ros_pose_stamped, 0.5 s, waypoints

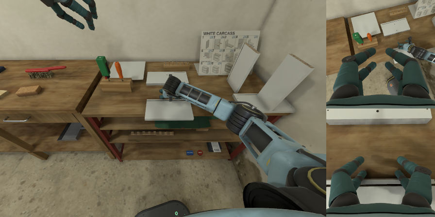R 674 -216 27, 58 -16 -80, -26 -96 0, 70, tips 19 -43 131, 19 43 131, -19 43 131, -19 -43 131. L 627 79 445, 52 -31 -79, -52 -86 0, 20, tips 19 18 131, 19 -18 131, -19 -18 131, -19 18 131. Base. Head -16 48. Camera 131 -22 540, 65 -18 -74, -27 -96 0
right_pose: {position: {x: 0.6740, y: -0.2164, z: 0.0269}, orientation: {x: 0.939, y: -0.125, z: 0.316, w: 0.044}}
right_gripper: {position: 0.0698}
right_thumb: {thumb_x: 0.0188, thumb_y: -0.0429, thumb_z: 0.1314}
right_index: {index_x: 0.0186, index_y: 0.0430, index_z: 0.1308}
right_middle: {middle_x: -0.0186, middle_y: 0.0430, middle_z: 0.1311}
right_ring: {ring_x: -0.0186, ring_y: -0.0429, ring_z: 0.1312}
left_pose: {position: {x: 0.6274, y: 0.0790, z: 0.4449}, orientation: {x: 0.912, y: -0.255, z: 0.310, w: 0.086}}
left_gripper: {position: 0.0196}
left_thumb: {thumb_x: 0.0186, thumb_y: 0.0181, thumb_z: 0.1311}
left_index: {index_x: 0.0186, index_y: -0.0177, index_z: 0.1309}
left_middle: {middle_x: -0.0186, middle_y: -0.0177, middle_z: 0.1311}
left_ring: {ring_x: -0.0186, ring_y: 0.0183, ring_z: 0.1314}
base: {forward: 0.0000, left: 0.0000, turn_left: 0.000}
head: {pan: -0.275, tilt: 0.831}

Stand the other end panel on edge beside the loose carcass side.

right_pose: {position: {x: 0.6777, y: -0.2175, z: 0.0392}, orientation: {x: 0.940, y: -0.125, z: 0.316, w: 0.044}}
right_gripper: {position: 0.0697}
right_thumb: {thumb_x: 0.0188, thumb_y: -0.0430, thumb_z: 0.1314}
right_index: {index_x: 0.0186, index_y: 0.0433, index_z: 0.1308}
right_middle: {middle_x: -0.0186, middle_y: 0.0426, middle_z: 0.1311}
right_ring: {ring_x: -0.0186, ring_y: -0.0433, ring_z: 0.1314}
left_pose: {position: {x: 0.6276, y: 0.0790, z: 0.4448}, orientation: {x: 0.912, y: -0.255, z: 0.310, w: 0.086}}
left_thumb: {thumb_x: 0.0186, thumb_y: 0.0177, thumb_z: 0.1311}
left_index: {index_x: 0.0186, index_y: -0.0170, index_z: 0.1316}
left_middle: {middle_x: -0.0186, middle_y: -0.0178, middle_z: 0.1311}
left_ring: {ring_x: -0.0186, ring_y: 0.0191, ring_z: 0.1312}
base: {forward: -0.0001, left: 0.0000, turn_left: 0.000}
